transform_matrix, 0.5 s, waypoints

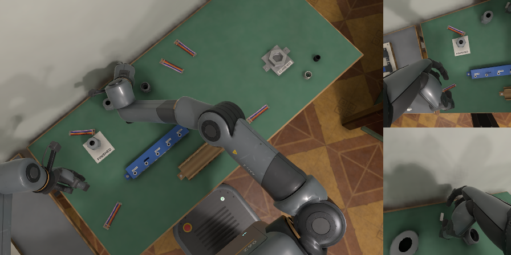R 762 -77 28, 8 13 -99, 75 -66 -3, 20, tips 17 21 108, 26 72 109, 6 44 75, -13 40 66. L 504 196 196, -67 -35 -66, -55 -37 75, 16, tips 17 -24 107, 26 -68 109, 6 -44 75, -13 -41 66. Camera 317 -59 1057, 14 -11 -98, -62 -78 -1
right matrix: 0.653 0.753 0.078 0.762 0.742 -0.658 0.130 -0.077 0.149 -0.027 -0.988 0.028; gripper: 0.020; thumb: 0.017 0.021 0.108; index: 0.026 0.072 0.109; middle: 0.006 0.044 0.075; ring: -0.013 0.040 0.066
left matrix: 0.506 -0.549 -0.665 0.504 -0.861 -0.366 -0.353 0.196 -0.050 0.751 -0.658 0.196; gripper: 0.016; thumb: 0.017 -0.024 0.107; index: 0.026 -0.068 0.109; middle: 0.006 -0.044 0.075; ring: -0.013 -0.041 0.066

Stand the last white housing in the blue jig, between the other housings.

right matrix: 0.653 0.753 0.078 0.763 0.742 -0.657 0.130 -0.076 0.150 -0.027 -0.988 0.000
left index: 0.026 -0.068 0.108; middle: 0.006 -0.044 0.074; ring: -0.013 -0.041 0.067
